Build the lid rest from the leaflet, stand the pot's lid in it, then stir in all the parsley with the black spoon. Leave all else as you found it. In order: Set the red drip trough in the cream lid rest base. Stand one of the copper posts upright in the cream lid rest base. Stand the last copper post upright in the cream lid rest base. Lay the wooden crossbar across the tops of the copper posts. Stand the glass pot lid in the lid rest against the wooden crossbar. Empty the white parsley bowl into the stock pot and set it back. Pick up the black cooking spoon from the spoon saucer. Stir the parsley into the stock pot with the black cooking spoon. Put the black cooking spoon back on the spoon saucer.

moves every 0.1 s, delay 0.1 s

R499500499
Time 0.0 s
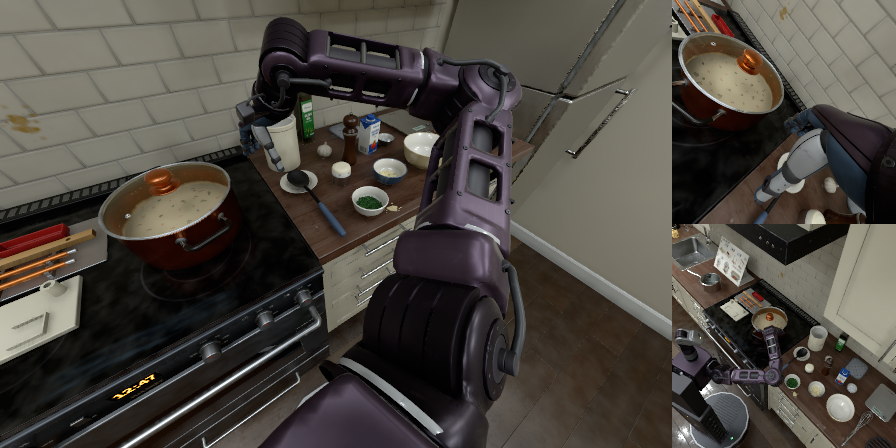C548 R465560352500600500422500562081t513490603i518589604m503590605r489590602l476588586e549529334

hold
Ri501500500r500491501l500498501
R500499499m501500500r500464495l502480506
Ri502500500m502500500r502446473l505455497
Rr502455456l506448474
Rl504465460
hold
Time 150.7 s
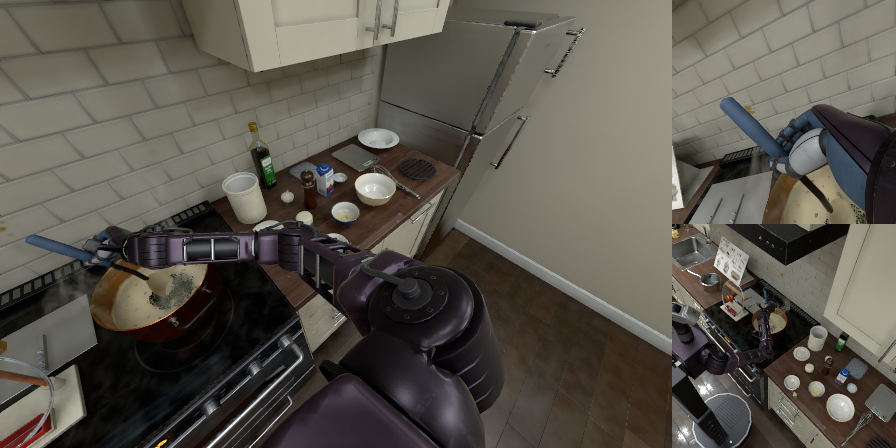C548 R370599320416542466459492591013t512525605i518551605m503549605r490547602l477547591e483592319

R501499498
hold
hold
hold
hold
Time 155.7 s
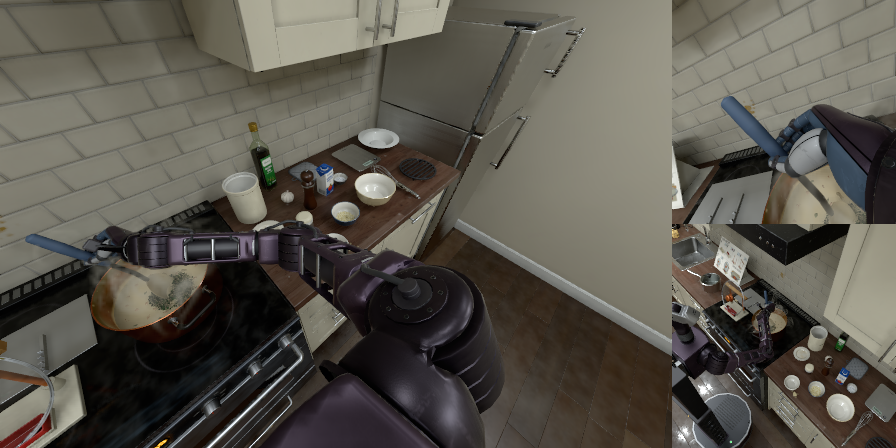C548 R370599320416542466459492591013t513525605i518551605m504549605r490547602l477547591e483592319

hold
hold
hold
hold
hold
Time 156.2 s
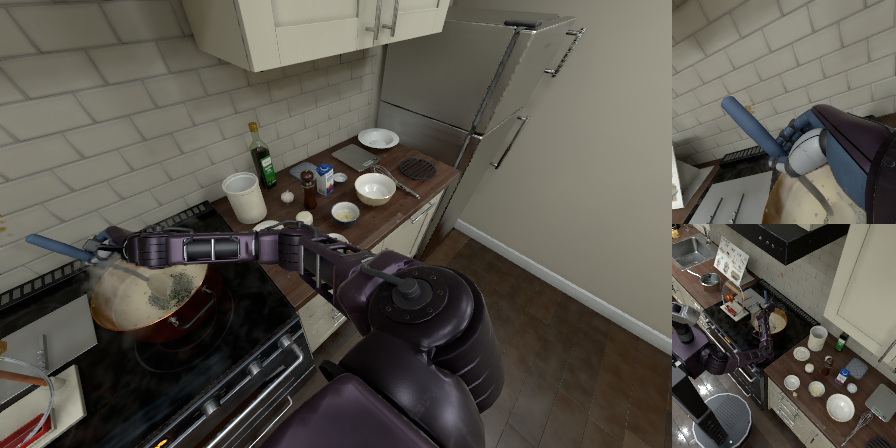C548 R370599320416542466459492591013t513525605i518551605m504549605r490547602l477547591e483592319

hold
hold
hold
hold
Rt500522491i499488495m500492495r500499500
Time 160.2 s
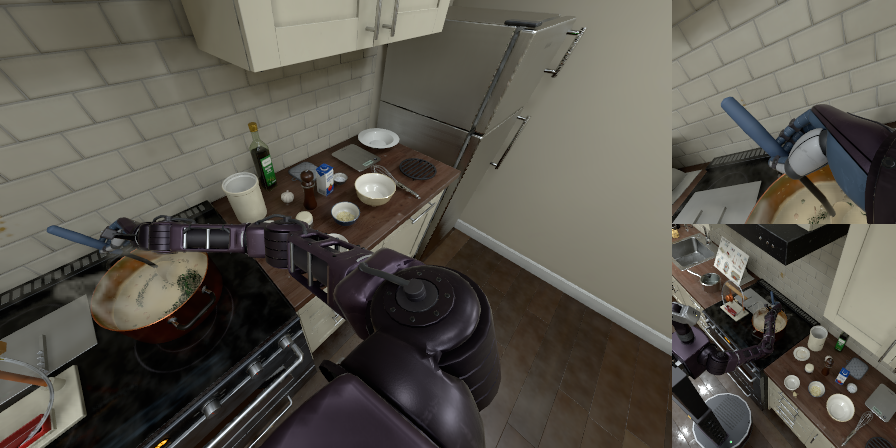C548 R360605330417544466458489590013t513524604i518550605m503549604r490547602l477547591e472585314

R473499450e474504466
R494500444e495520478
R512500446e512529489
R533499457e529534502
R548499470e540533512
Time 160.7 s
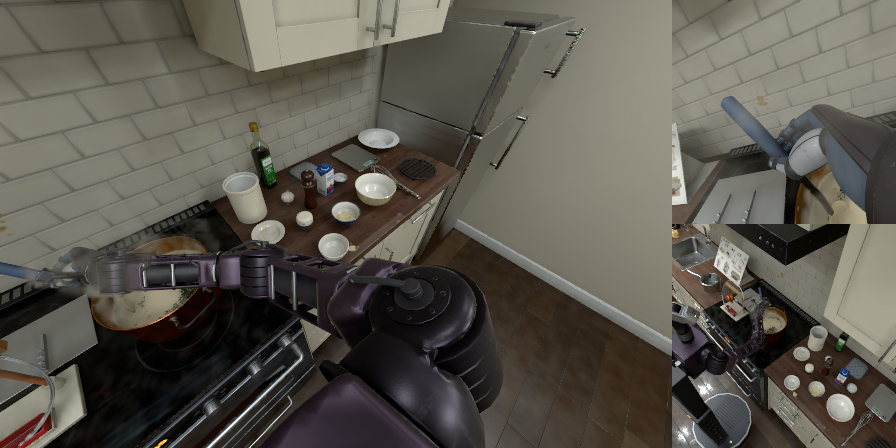C548 R359605306417545467458489590013t513524604i518550605m503549604r490547602l477547591e472594306

R556499490e548526521
R556500508e550517527
R549501527e548505531
R538501541e542494532
R519500552e526484528
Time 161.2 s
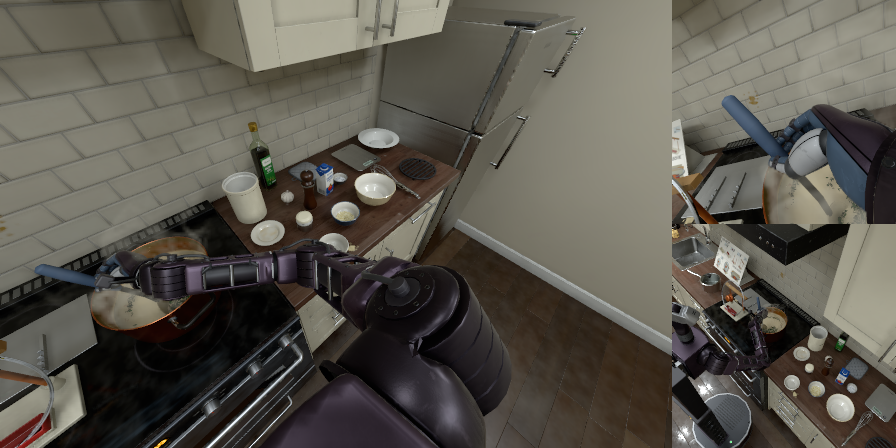C548 R383605313417544467458489590013t513524604i518550605m503549604r490547602l477547591e494601318

R500500555e508478522
R479499551e485475513
R463499543e466472504
R451499525e451473490
R445499508e441472477
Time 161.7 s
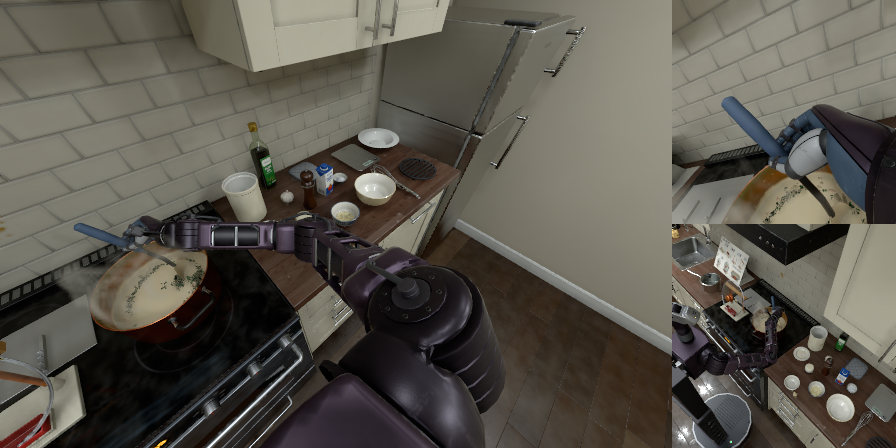C548 R375605335417544466458489590013t513524604i518550605m503549604r490547602l477547591e490591323

R445499487
R451498469t501522492m501493497
R465499452
R480499443
R501500441e505528483
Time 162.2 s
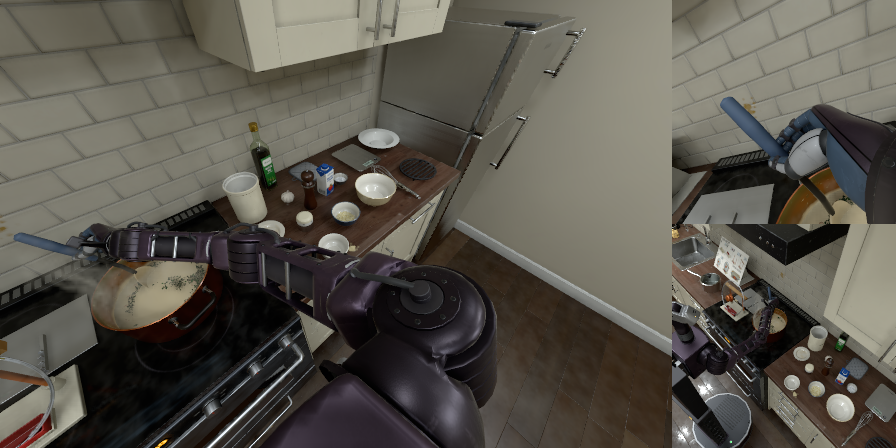C548 R352605324417545466458489590013t513525604i518550605m504549605r490547602l477547591e466582308

R519499445e520535495
R538500458e534538506
R550499471e542535512
R557500490e549528521
R556500508e550517526
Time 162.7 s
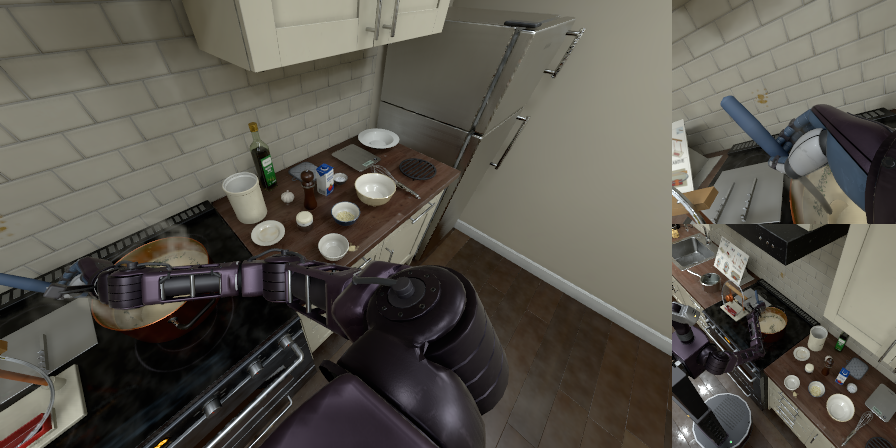C548 R370604304416544468459489590013t513525604i518550605m505549605r490547602l477547591e481601308

R546501529e545504531
R532501545e537492532
R509501556e517481528
R488500555e495475519
R467499543e472473507
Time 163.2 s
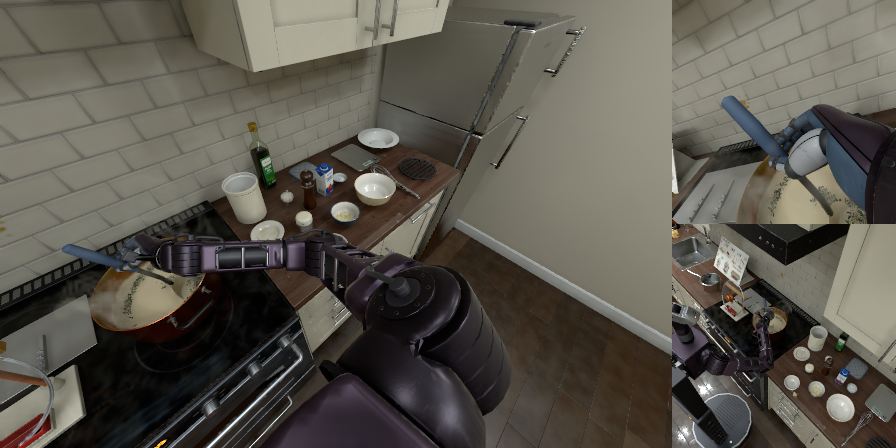C548 R382605323417544467458489590013t513525604i518550605m505549605r490547602l477547591e495600319

R454500526e456473493
R448499504501500500500e447476480
R449498486
R461499466
R475499454
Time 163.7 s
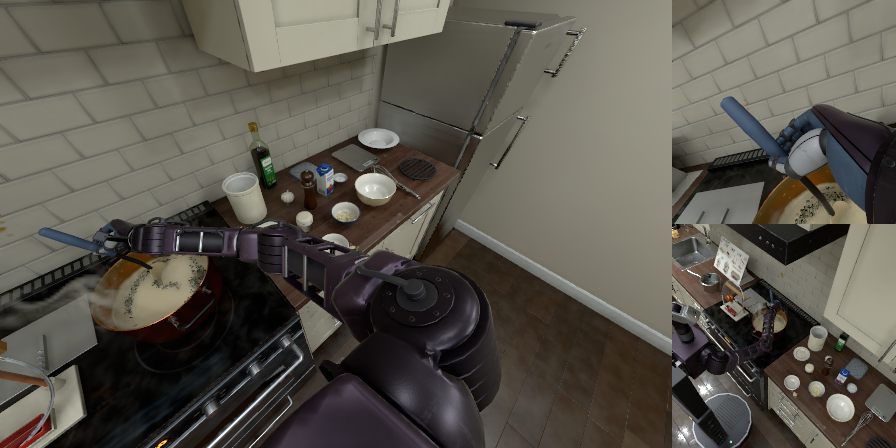C548 R360605329417544467458488590013t513524604i518550605m505549605r490547602l477547591e475587315

R496501448
R515499450e514528491
R535499461e530531503
R548499474e540529511
R553500494e546522519
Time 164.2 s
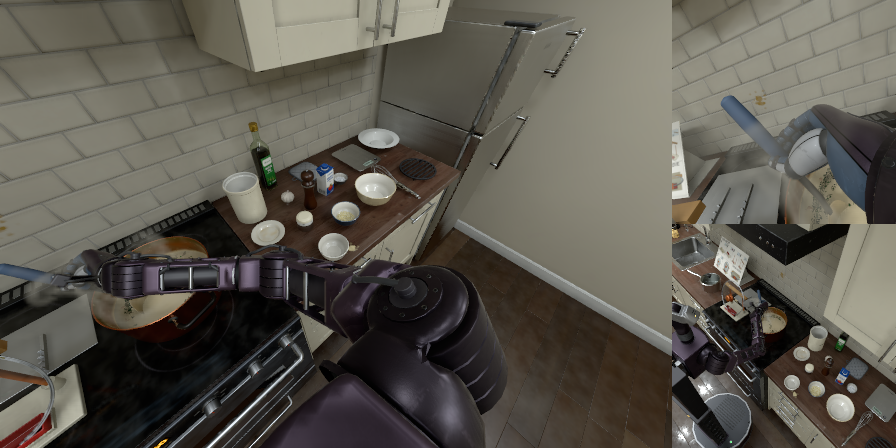C548 R367605307417545467458488590013t513524604i518550605m505549605r490547602l477547591e480600308

R552500512e547512525
R543500532e543501529
R529500545e534490529
R506501552e513481525
R486500552e492474518
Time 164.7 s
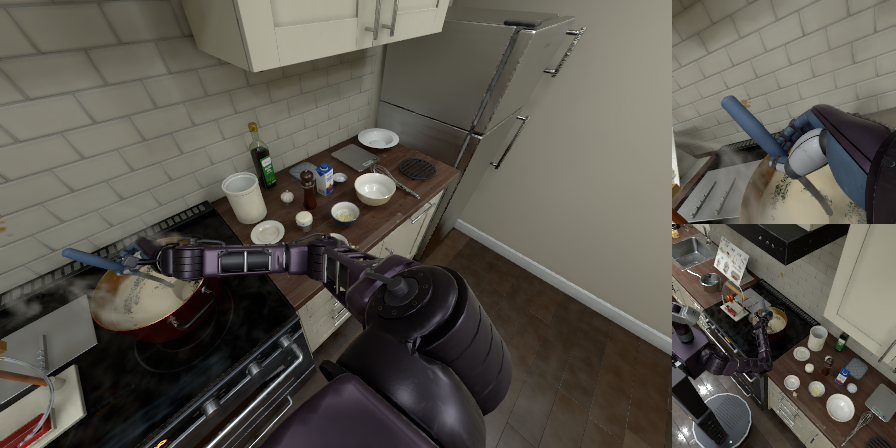C548 R384605323417544467458488590013t513525604i518550605m505549605r490547602l477547591e496599320

R466500544
R453499531
R445499510
R443498492
R451498471
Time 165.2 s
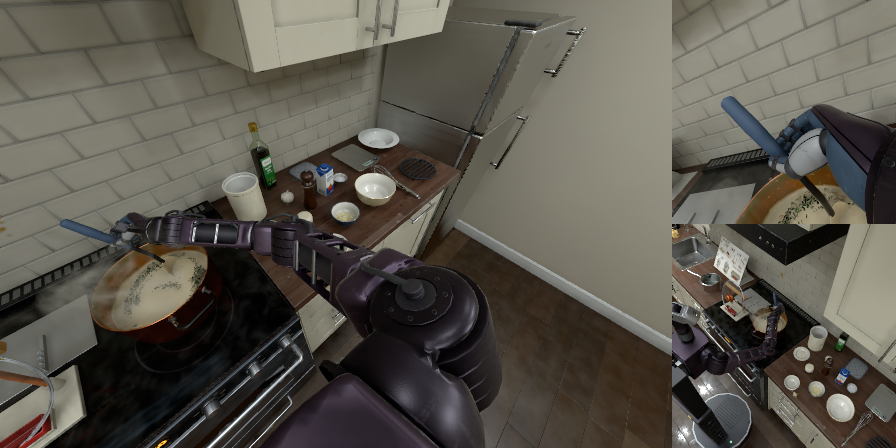C548 R365605336417544466458489590013t513524604i518550605m505549605r490547602l477547591e480588319

R461498456
R479500444e482510469
R497500441e501525480
R518500446
R535498457
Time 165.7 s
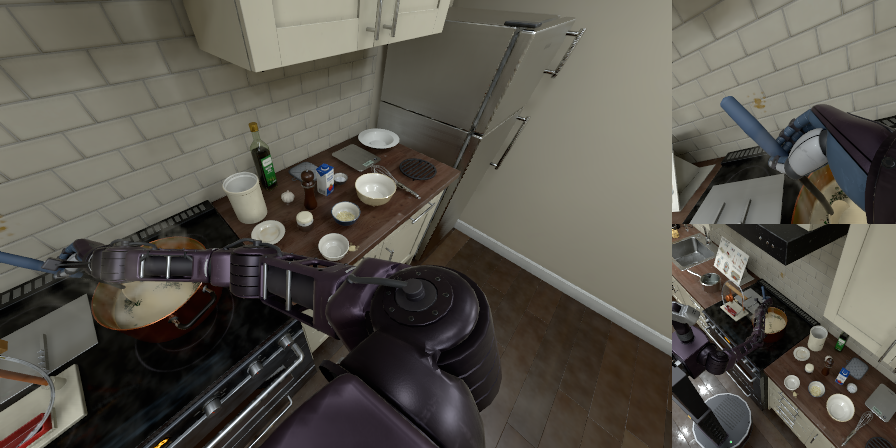C548 R353605313417545467458488590013t513524604i518550605m505549605r490547602l477547591e466588304

R549496481
R554494506e547520529
R543494527e540504534
R525494535e525493529
R509495526e511491518
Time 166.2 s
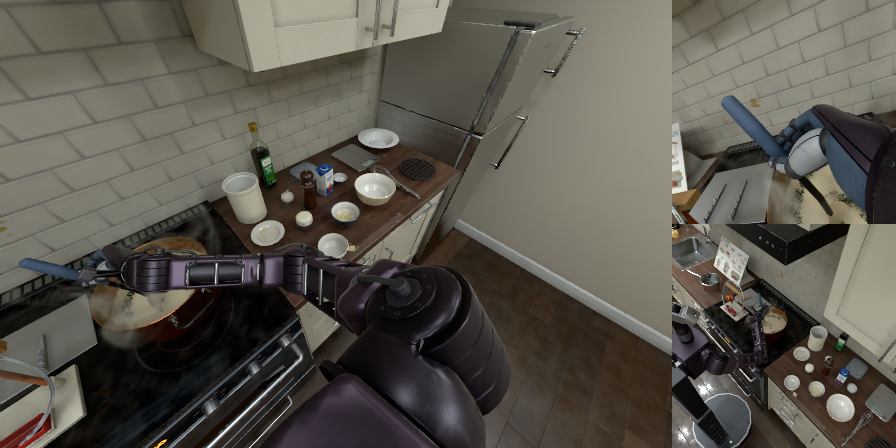C548 R374603312416544467459488590013t513524604i518550605m505549605r490547602l477547591e484601311

hold
hold
hold
hold
hold
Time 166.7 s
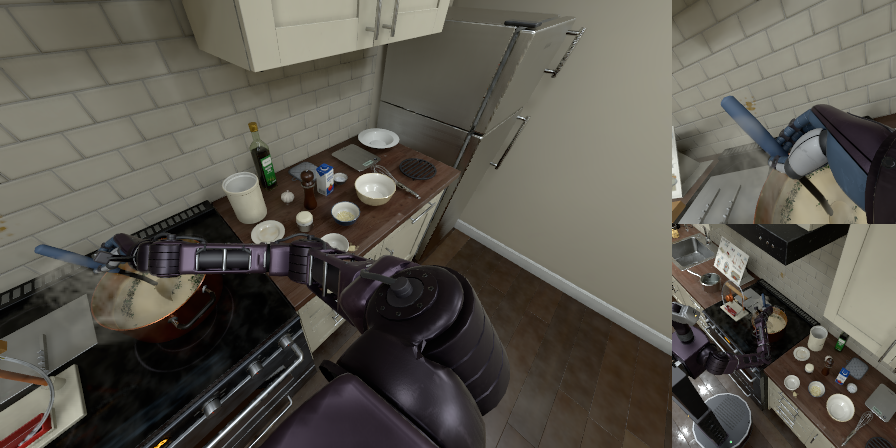C548 R375602317417545467458488590013t513524604i518550605m505549605r490547602l477547591e487599316

R500500499
R500500499
R500500499
hold
hold
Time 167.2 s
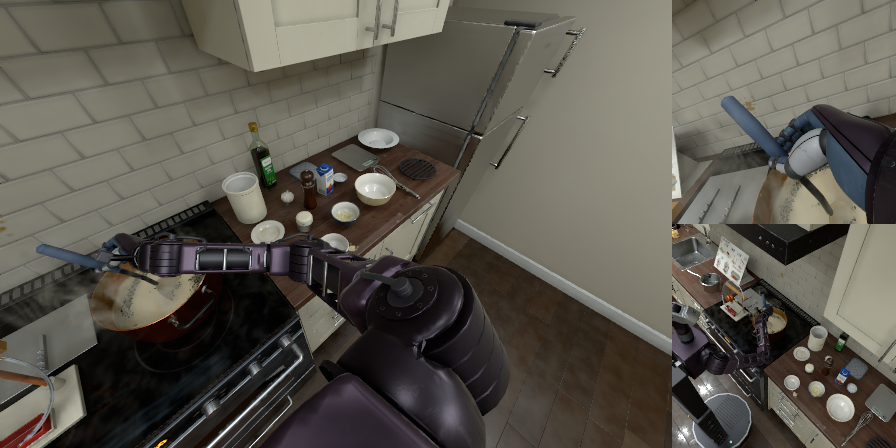C548 R375602317417545467458488590013t513524604i518550605m505549605r490547602l477547591e488599316

hold
hold
hold
hold
hold
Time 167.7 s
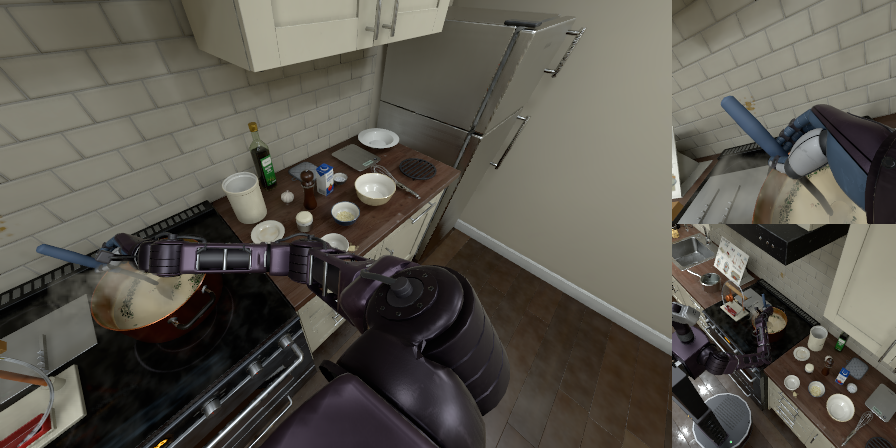C548 R375602317417545467458488590013t513524604i518550605m505549605r490547602l477547591e488599316

hold
hold
hold
hold
hold
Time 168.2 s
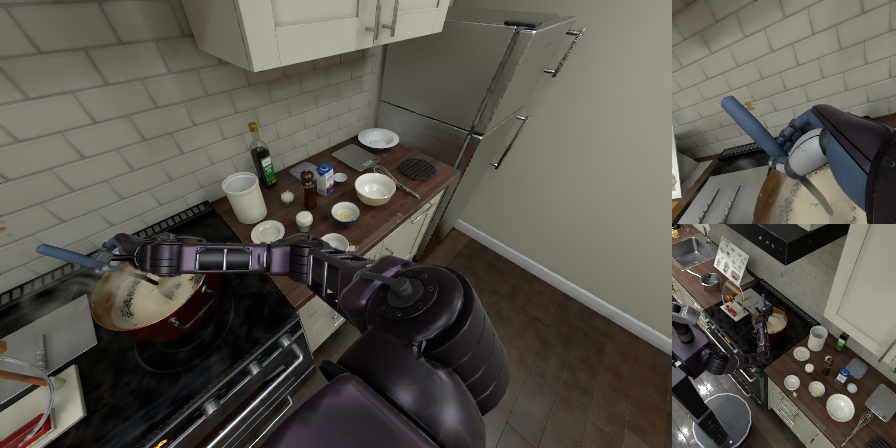C548 R375602317417545467458488590013t513524604i518550605m505549605r490547602l477547591e488599316

hold
hold
Rt502522492i499489496m499493497r500497499
hold
hold
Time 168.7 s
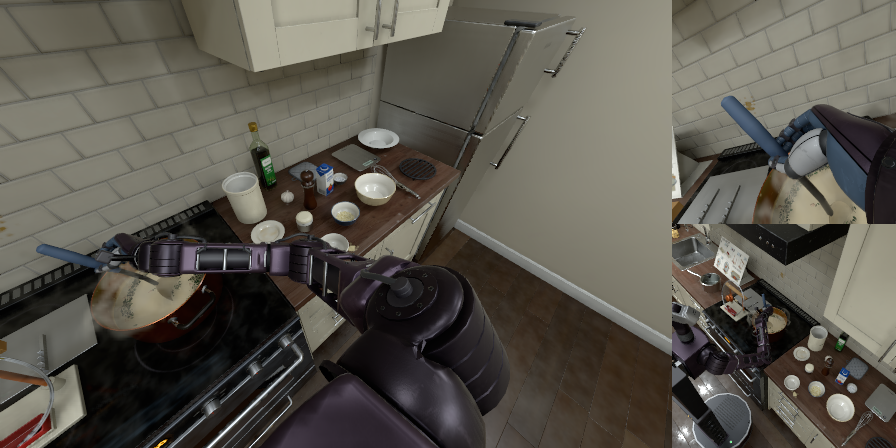C548 R375602317417545467458488590013t513525604i517551605m503549605r490547602l477547591e488599316

hold
hold
hold
hold
hold
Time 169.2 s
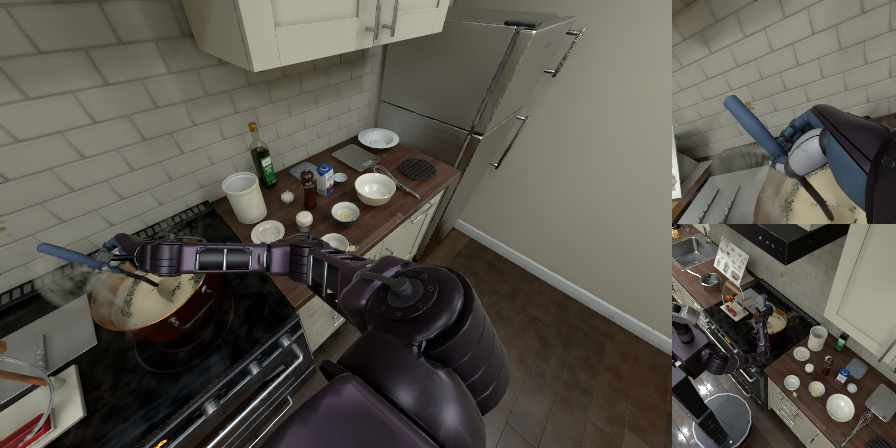C548 R375602317417545467458488590013t514525604i517551605m503549605r490546602l477547591e488599316

hold
hold
hold
hold
Rt500522492r500497499
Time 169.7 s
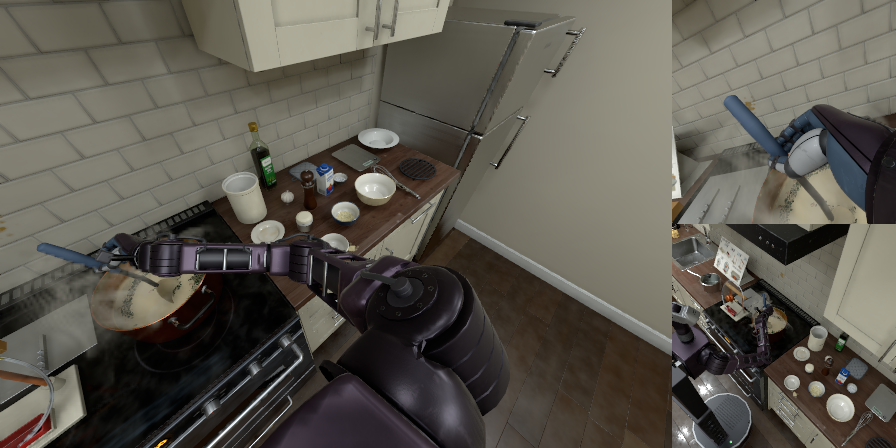C548 R375602317417545467458488590013t514525604i517551605m503549605r490546602l477547591e488599316

hold
hold
hold
hold
hold
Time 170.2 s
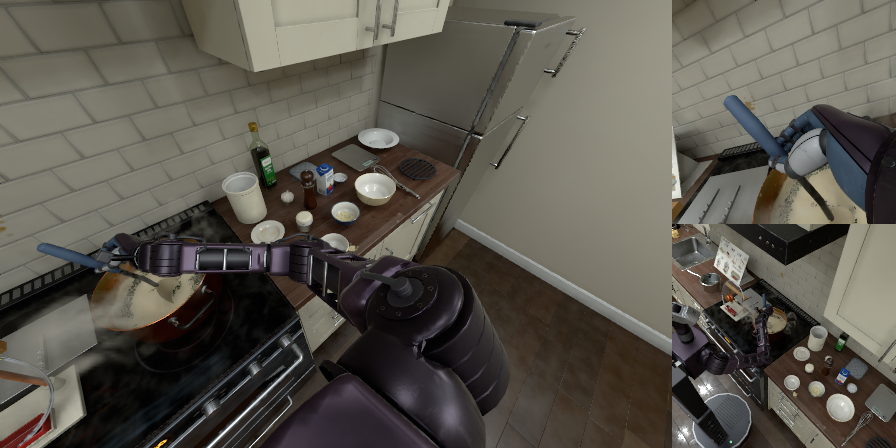C548 R375602317417545467458488590013t513525604i517551605m503549605r489546602l477547591e488599316

hold
hold
hold
hold
hold
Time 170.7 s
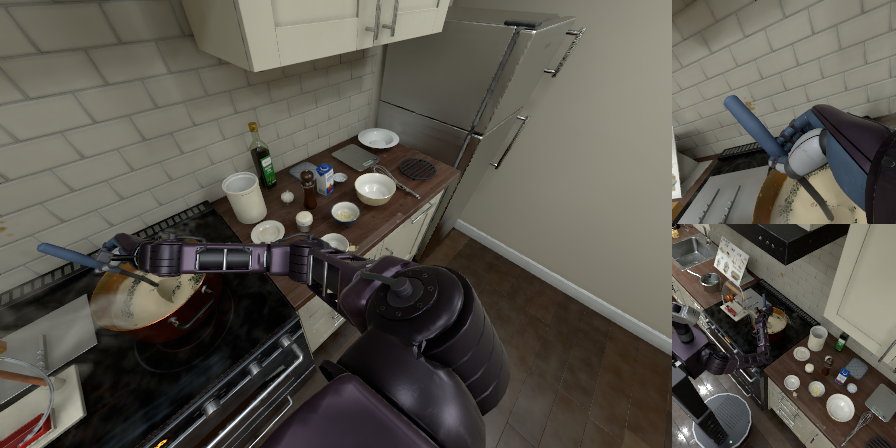C548 R375602317417545467458488590013t513525604i517551605m503549605r489546602l477547591e488599316

hold
Rt499522492
hold
hold
hold
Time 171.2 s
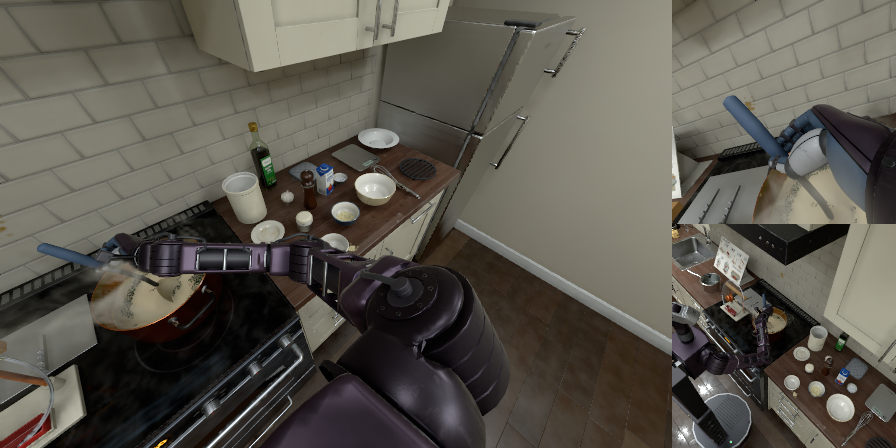C548 R375602317417545467458488590013t513525604i517551605m503549605r489546602l477547591e488599316

hold
hold
hold
hold
hold
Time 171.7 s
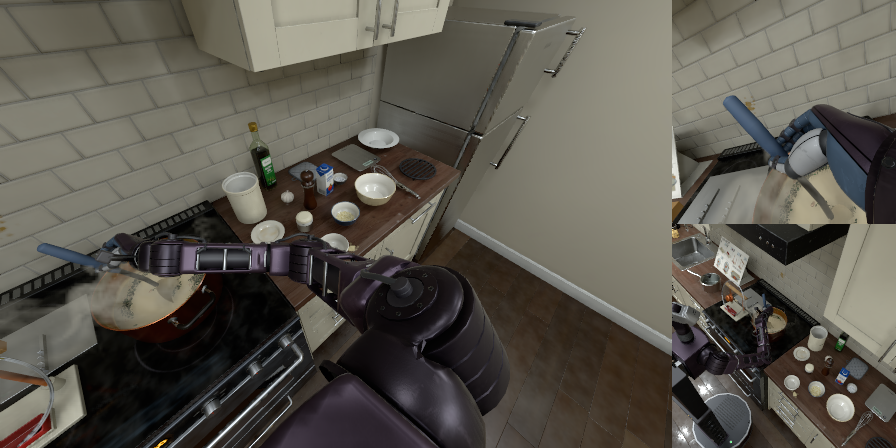C548 R375602317417545467458488590013t513525604i517551605m503549605r489546602l477547591e488599316

hold
hold
hold
hold
hold
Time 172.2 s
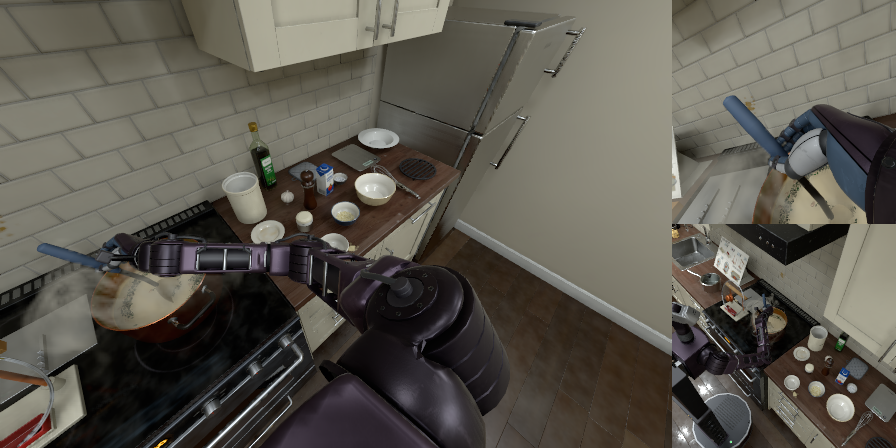C548 R375602317417545467458488590013t513525604i517551605m503549605r489546602l477547591e488599316

hold
hold
hold
Rt498522493
hold
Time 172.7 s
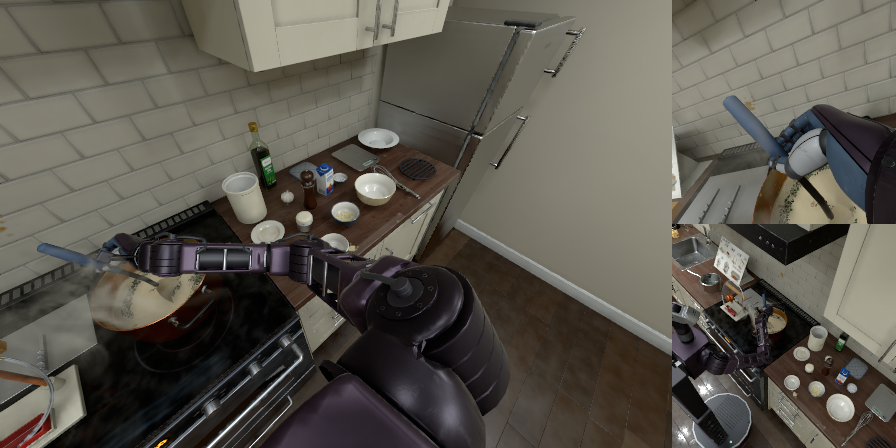C548 R375602317417545467458488590013t513525604i517551605m503549605r489546602l477547591e488599316

hold
hold
hold
hold
hold
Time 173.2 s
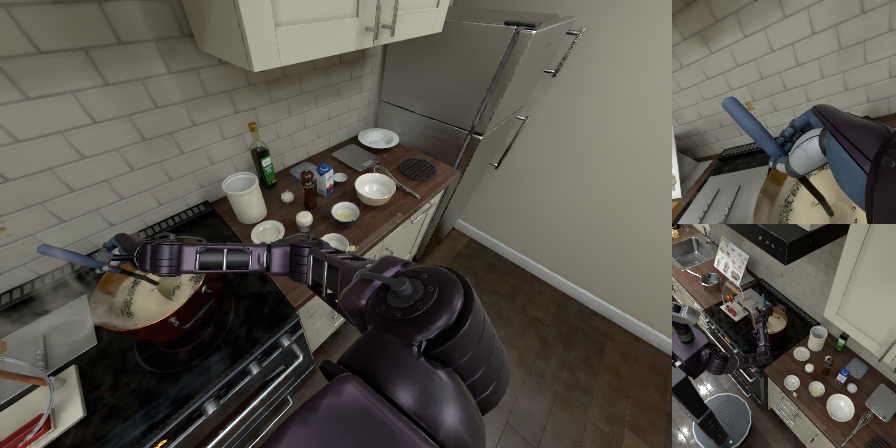C548 R375602317417545467458488590013t512524605i517551605m503549605r489546602l477547591e488599316

hold
hold
hold
hold
hold
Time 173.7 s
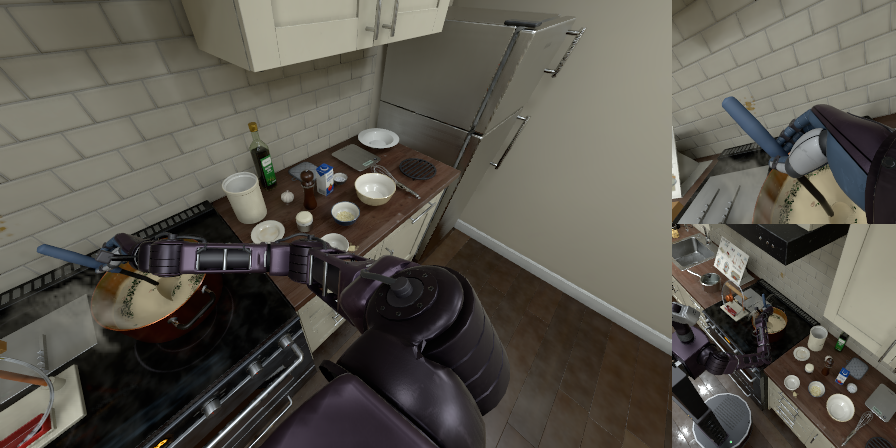C548 R375602317417545467458488590013t512524605i517551605m503549605r489546602l477547591e488599316

hold
hold
hold
hold
hold
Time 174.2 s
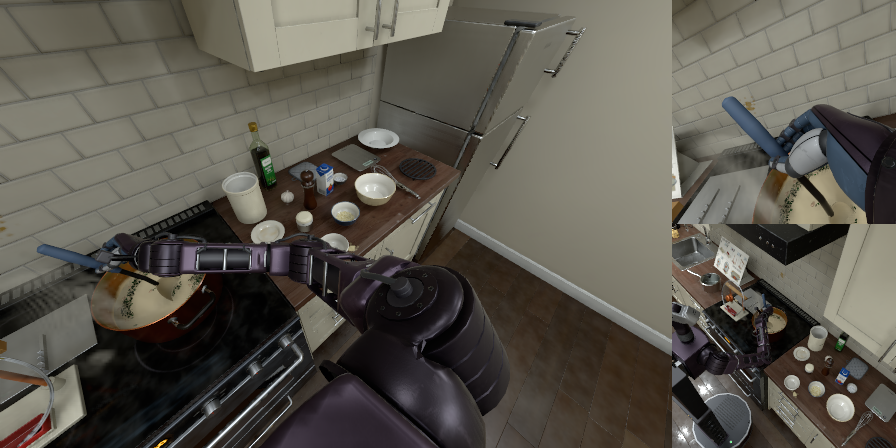C548 R375602317417545467458488590013t512524605i517551605m503549605r489546602l477547591e488599316

R504488503498500505500
R509476509497500509500
R513462515496500513500t500522492r501496498
R513453516496500514500
R509447511497500511500e505485515
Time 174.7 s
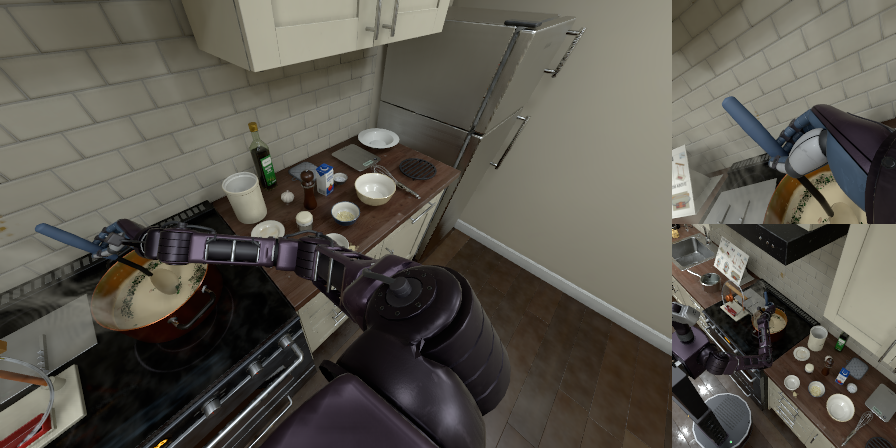C548 R379591322412532465460487591013t512524605i517551605m503549605r490546602l477547591e491599318

R502445504
R488454495502500495500
R476467488505499488500r500497499
R476481488509497485500
R487491492511494486500
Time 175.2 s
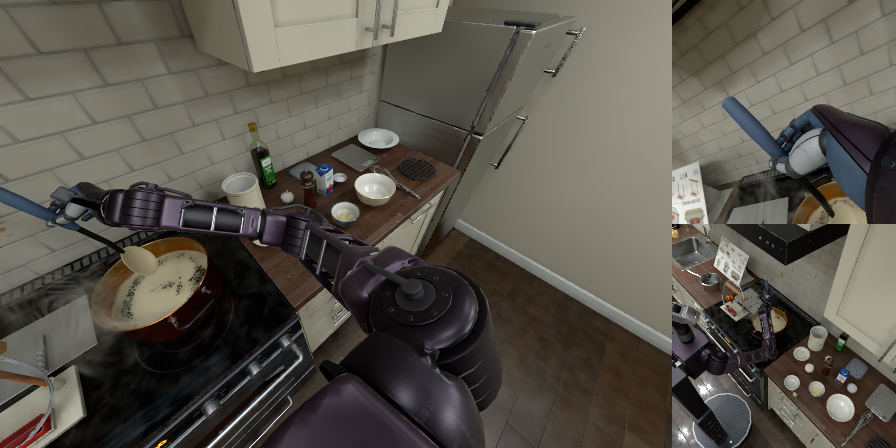C548 R373569321415538465457486589013t512525605i517551605m503549605r489547602l477547591e482583324

R508496501513491490500
R526498508513488494500
R535499511514485496500
R536499511513484497500
R535500511513484497500e539478523
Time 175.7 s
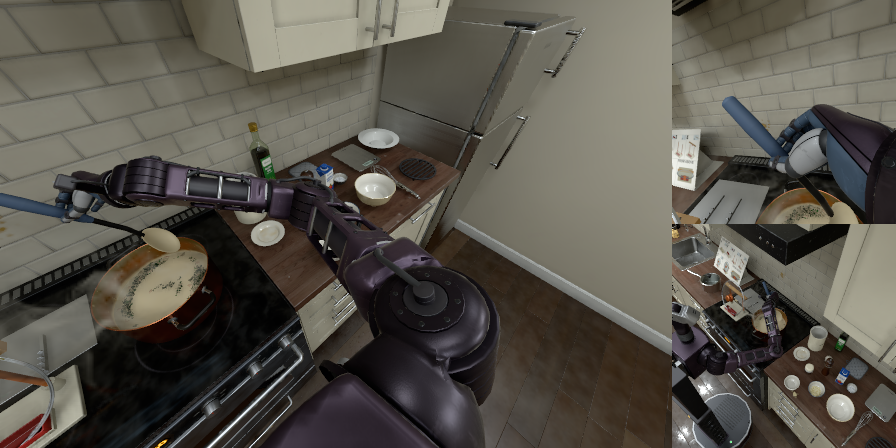C548 R382569324427555460440474576013t512525605i517551605m503549605r489547602l477547591e489575331

R535500510513484497500
R536499510513484497500
R536499511513484497500
R536500511513484497500
R535500511513484497500
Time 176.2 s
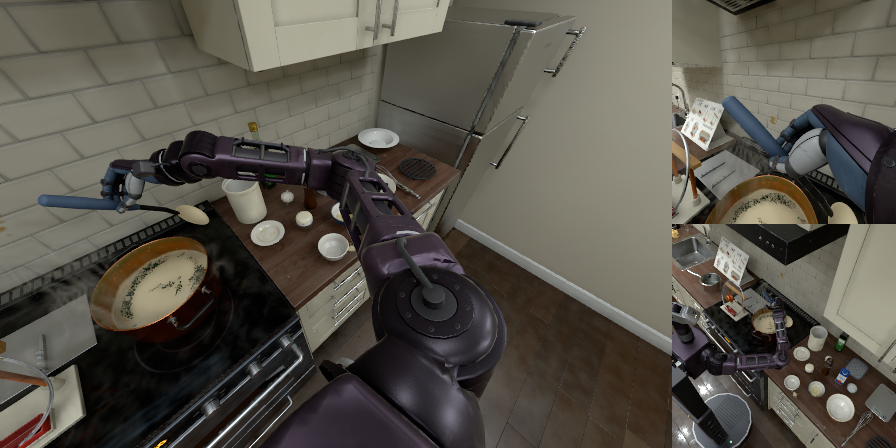C548 R400569330442569456421464549013t512525605i517551605m503549605r489547602l477547591e508564340

R535500510513485497500
R535502510514484497500
R536507509514484497500
R536514509513484497500
R537523510513484497500
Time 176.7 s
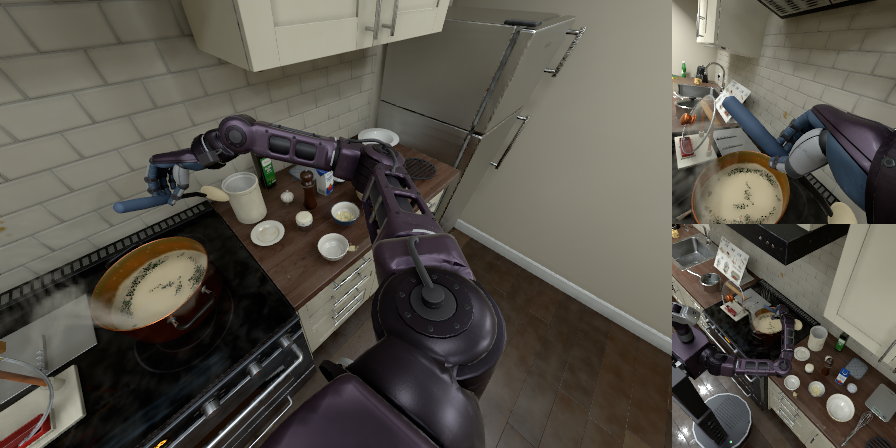C548 R419572336457581460410461518013t512525605i517551605m503549605r489547602l477547591e521562342

R536528510513484497500
R536531510513484497500
R536531510513484497500
R537531510514484497500
R537531510514485497500
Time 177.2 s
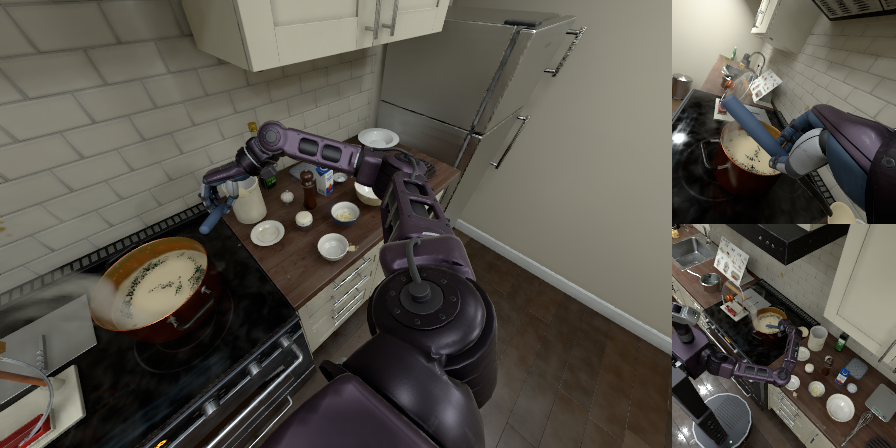C548 R440589343472591471408466481013t512525605i517551605m503549605r489547602l477547591e534566340

R536531510514485497500e517499497
R536531510513485497500e516498497
R536531510513484497500
R537533510513484496500
R534535509514484496500
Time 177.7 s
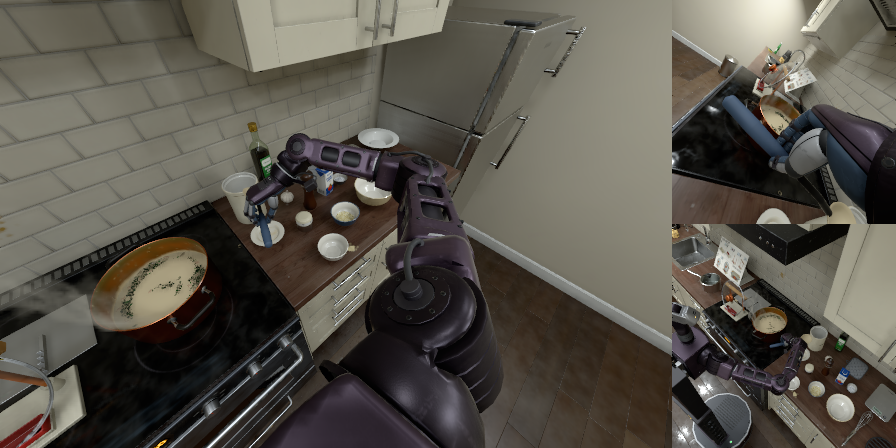C548 R457604348482597485415477453013t512525605i517551605m503549605r489547602l477547591e541566338

R529539507513485497500
R519547504512487497500
R509553501510488498500
R502557499510489498500
R499556498509490498500e485520498
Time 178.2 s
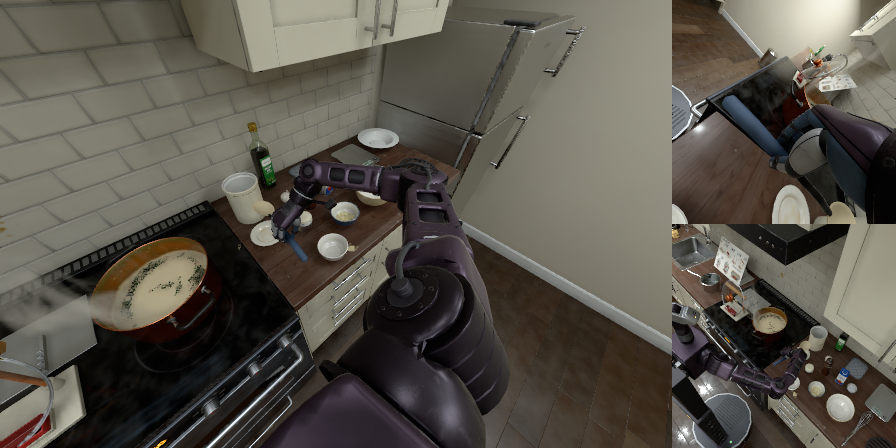C548 R468627352488599501428492431013t512525605i517551605m503549605r489547602l477547591e543571337

R499553497508492498500e486519497
R500548498506494499500e486520496
R500540498e488519495
R500531499502499500500
R499521498
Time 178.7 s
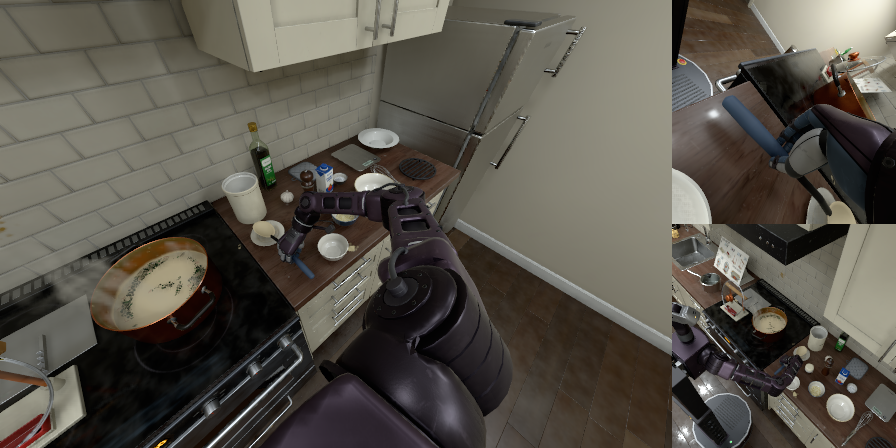C548 R468653351490599509436501423013t512525605i517551605m503549605r489547602l477547591e535582334

R500512498
R500504499
hold
hold
hold
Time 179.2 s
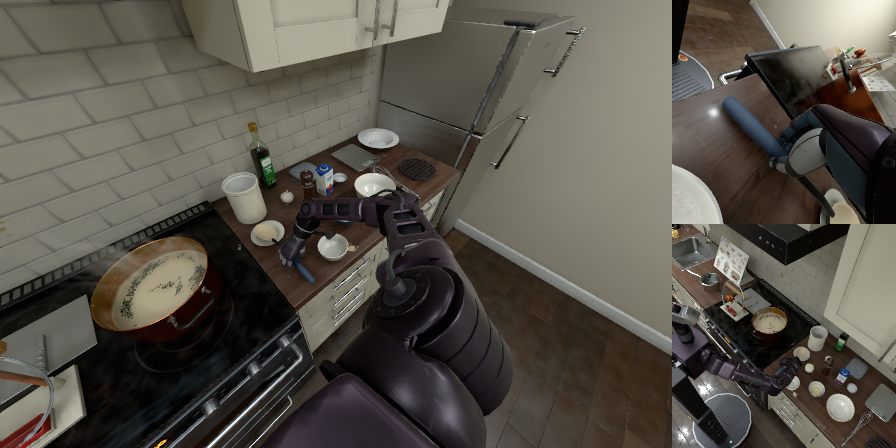C548 R468656352490599510436501423013t512525605i517551605m503549605r489547602l477547591e534584334

hold
hold
hold
hold
hold
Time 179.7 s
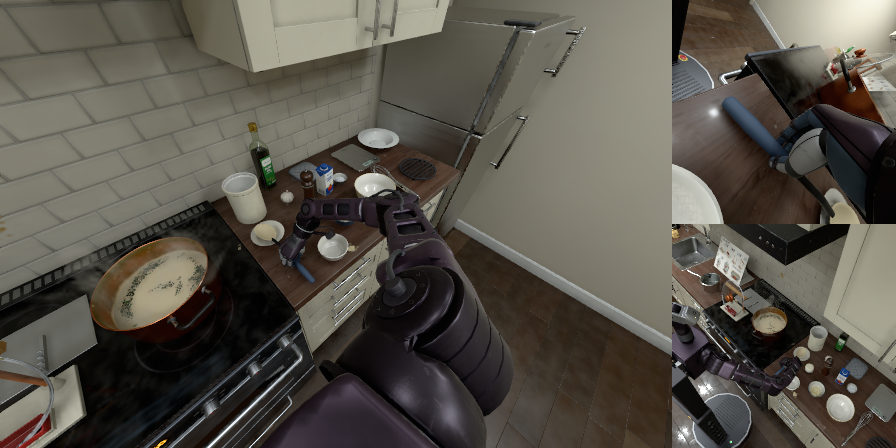C548 R468656351490599510436501423013t512525605i517551605m503549605r489547602l477547591e535584334

hold
hold
hold
hold
hold
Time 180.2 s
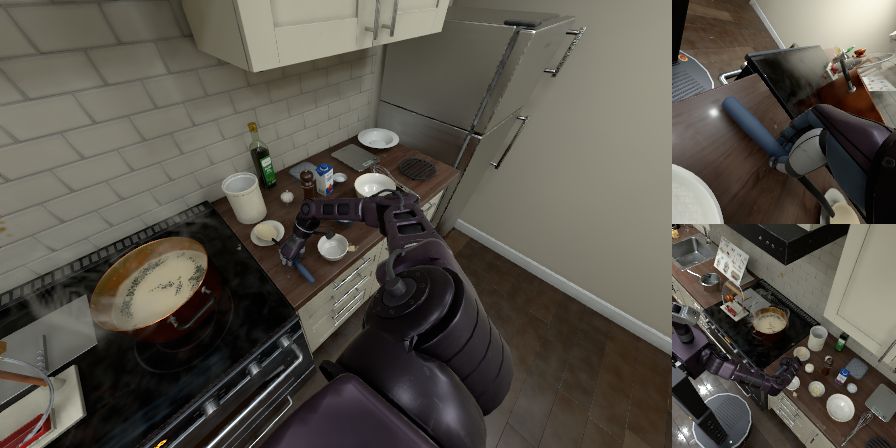C548 R468656351490599510436501423013t512525605i517551605m503549605r489547602l477547591e535584334

hold
hold
Rt500523491i500489496
Rt500514496i500494498m501496499r500498499
Rt500502500i500499500m500499500r500499500
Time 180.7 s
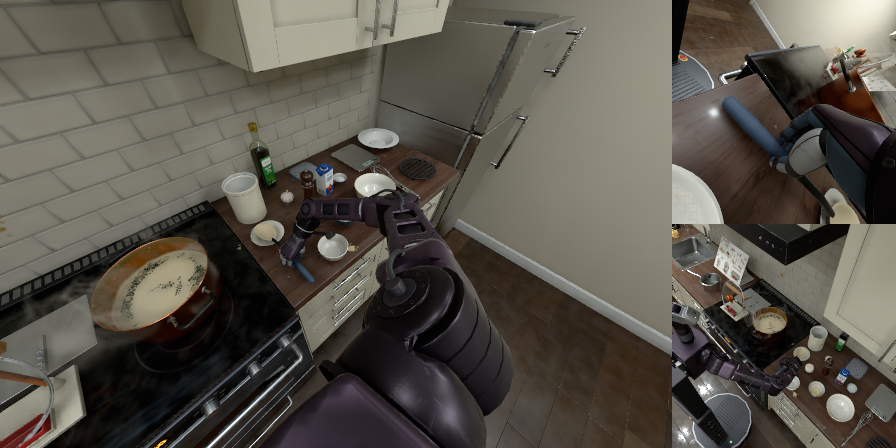C548 R468656351490599510436501423013t512525605i517551605m503549605r489547602l477547591e535584334

Rt500498500i500502500m500502500r500502500l500502500
Rt500496500i500504500m500504500r500504500l500504500
Rt500493499i500508499m500509499r500513501l500511500
Rt500488499i500514500m500514500r500515500l499516501
Rt500492499i500510500l500513501
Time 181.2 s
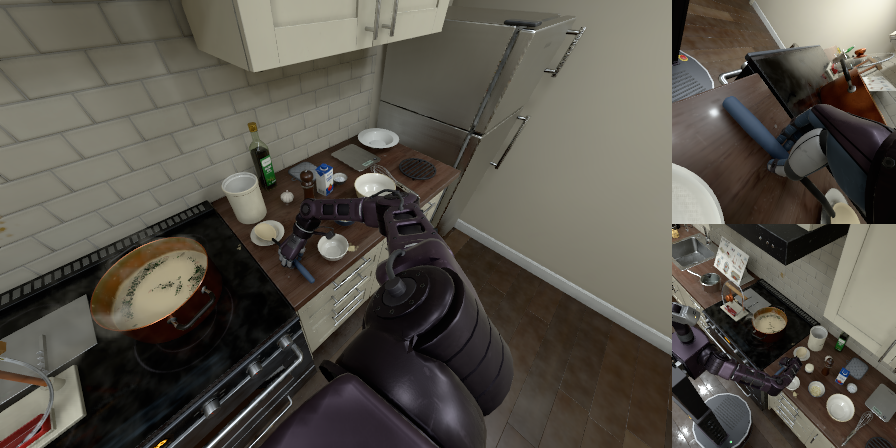C548 R468656351490599510436501423024t512519605i517557605m503555605r489554603l476554591e535584334

Rt500496500r500509499l500510500
hold
Rr500503500l501503499
hold
hold
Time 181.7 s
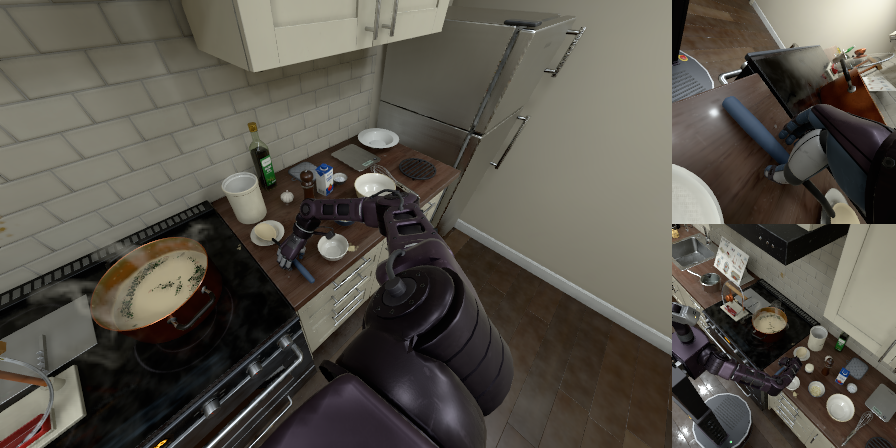C548 R468656351490599510436501423039t512513604i517565605m503565605r489566602l477567592e534584334

hold
hold
hold
R499499499
hold
